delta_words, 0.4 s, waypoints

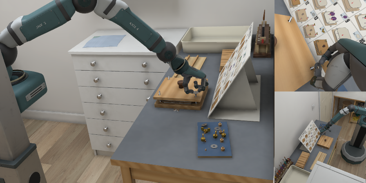R 165 640 1229, 0 100 0, 98 0 18, 8, tips 18 30 107, 18 62 109, 6 45 64. Base. Camera 711, -5 44 90, 99 12 0

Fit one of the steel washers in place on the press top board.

R down 3 away 6 ccw 1 close 8t500503498i501494497m500500500 B500500500
